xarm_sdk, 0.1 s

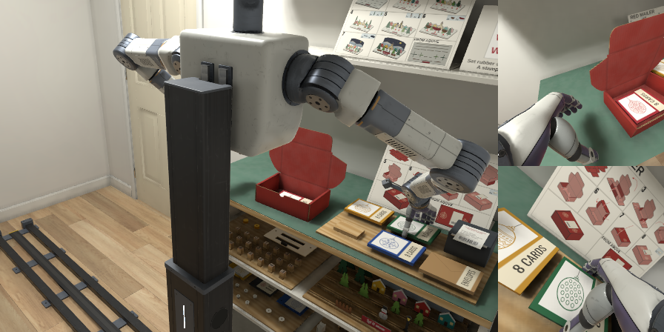R 556 -332 890, 1 0 -100, 100 1 1, 96, tips 19 -19 120, 21 102 122, 3 102 123, -13 111 120, -28 101 104. L 378 333 1014, 1 -42 -91, -100 -1 0, 83, tips 15 2 124, 21 -96 126, 4 -96 126, -13 -97 121, -27 -94 107. Base. Camera -679 -656 1590, 69 60 -40, 67 -74 4
right.set_servo_cartesian([556.4, -332.3, 890.5, 179.4, 0.0, 90.7])
right.set_gripper_position(850)
right.move_thumb(18.6, -19.1, 120.4)
right.move_index(21.2, 102.1, 122.5)
right.move_middle(3.0, 102.3, 122.8)
right.move_ring(-13.1, 111.3, 120.3)
right.move_little(-27.7, 101.4, 103.8)
left.set_servo_cartesian([378.0, 333.5, 1013.6, -179.8, -24.9, -89.5])
left.set_gripper_position(735)
left.move_thumb(15.1, 2.2, 124.4)
left.move_index(21.0, -96.0, 125.5)
left.move_middle(3.8, -95.6, 125.6)
left.move_ring(-12.9, -96.6, 121.4)
left.move_little(-27.4, -93.6, 107.1)
base.move(0.0, 0.0, 0.0)

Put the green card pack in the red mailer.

right.set_servo_cartesian([556.1, -330.9, 913.5, 179.4, 0.0, 90.7])
right.set_gripper_position(807)
right.move_thumb(15.8, -8.2, 123.5)
right.move_index(21.5, 90.3, 124.3)
right.move_middle(2.9, 90.8, 123.0)
right.move_little(-27.8, 101.2, 103.9)
left.set_servo_cartesian([378.1, 333.3, 1013.7, -179.8, -24.9, -89.5])
left.set_gripper_position(734)
left.move_thumb(15.0, 2.2, 124.7)
left.move_index(21.0, -96.1, 125.5)
left.move_middle(3.8, -95.7, 125.6)
left.move_ring(-12.8, -96.0, 121.7)
left.move_little(-27.4, -93.8, 107.0)
